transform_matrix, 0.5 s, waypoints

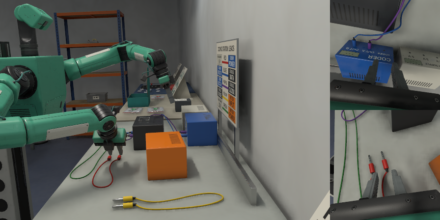R 455 -264 847, 4 64 -76, 100 -7 -1, 29. L 675 75 984, 30 0 -95, 0 100 0, 30. Base. Camera 677 -1394 1210, -2 98 -18, 100 2 -4
right matrix: 0.055 0.998 0.037 0.455 0.762 -0.066 0.645 -0.264 0.646 -0.008 -0.763 0.847; gripper: 0.029
left matrix: -0.952 0.001 0.305 0.675 0.000 1.000 -0.003 0.075 -0.305 -0.003 -0.952 0.984; gripper: 0.030
base: 0.000 0.000 0.000

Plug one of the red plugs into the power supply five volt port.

right matrix: -0.033 0.999 -0.038 0.460 0.764 0.050 0.644 -0.232 0.645 -0.008 -0.764 0.824
left matrix: -0.949 0.005 0.316 0.675 0.004 1.000 -0.002 0.076 -0.316 -0.001 -0.949 0.984
base: 0.001 0.001 0.000
